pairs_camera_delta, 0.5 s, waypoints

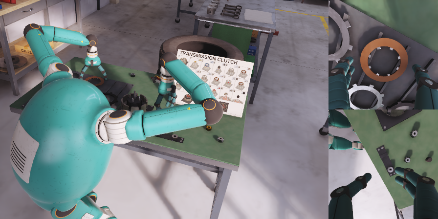R 2 -8 1371, -7 81 58, 63 -41 66, 52, tips 0 -35 145, 12 34 146, -12 35 147. L -423 -188 1810, -8 82 57, 99 0 13, 126, tips 0 75 145, 12 -74 147, -12 -74 147. Base. Camera 945, 8 -82 -57

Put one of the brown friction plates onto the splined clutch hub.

R: position x=+0 y=+0 z=+0 grip=-1 thumb thumb_x=+0 thumb_y=+0 thumb_z=+0 index index_x=+0 index_y=+1 index_z=+0 middle middle_x=+0 middle_y=+0 middle_z=+0 | L: position x=-1 y=+16 z=+11 rotation rx=+0.1 ry=+0.0 rz=-0.1 thumb thumb_x=+0 thumb_y=-2 thumb_z=+0 index index_x=+0 index_y=+2 index_z=+0 middle middle_x=+0 middle_y=+2 middle_z=+0 | base forward=+0 left=+0 turn_left=+0.0
